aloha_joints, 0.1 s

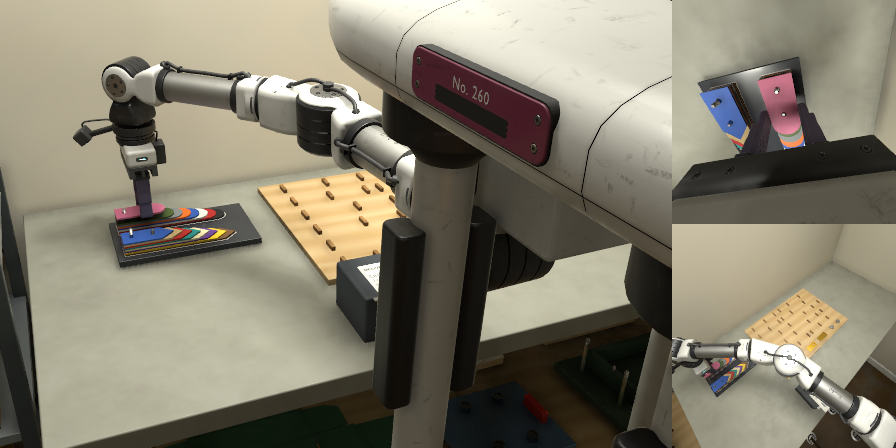R joints -2 94 -93 45 95 -91 -42, 870 281 55, -1 0 -100, 100 -2 -1, 39. Torso joints 614. Base. Camera -343 438 620, 82 -35 -45, -39 -92 1
[-0.027, 1.642, -1.617, 0.786, 1.656, -1.595, -0.735, 0.35, 0.614, 0.000, 0.000, 0.000]

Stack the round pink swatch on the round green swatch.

[-0.024, 1.633, -1.618, 0.792, 1.650, -1.588, -0.732, 0.26, 0.614, 0.000, 0.000, 0.000]
